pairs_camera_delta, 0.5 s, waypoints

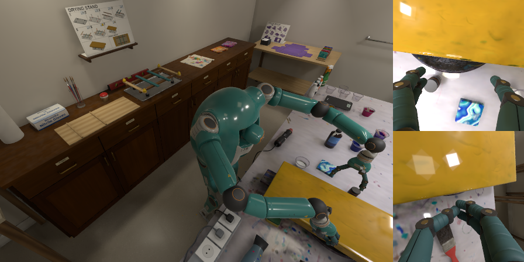R 554 457 798, 50 74 45, 61 6 -79, 0, tips 0 -5 144, 12 3 146, -12 4 146. L 797 262 1000, -13 84 53, -82 -39 41, 121, tips 0 70 146, 12 -69 147, -12 -69 147. Base. Camera 1007, 0 -74 -67

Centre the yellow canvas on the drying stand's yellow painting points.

R: position x=-1 y=+15 z=+13 rotation rx=-0.2 ry=-0.4 rz=+0.1 grip=+1 thumb thumb_x=+0 thumb_y=+0 thumb_z=+0 index index_x=+0 index_y=-1 index_z=+0 middle middle_x=+0 middle_y=+0 middle_z=+0 | L: position x=-2 y=+18 z=+11 rotation rx=+0.3 ry=+0.1 rz=-0.2 thumb thumb_x=+0 thumb_y=+0 thumb_z=+0 index index_x=+0 index_y=+0 index_z=+0 middle middle_x=+0 middle_y=+0 middle_z=+0 | base forward=+0 left=+0 turn_left=+0.0
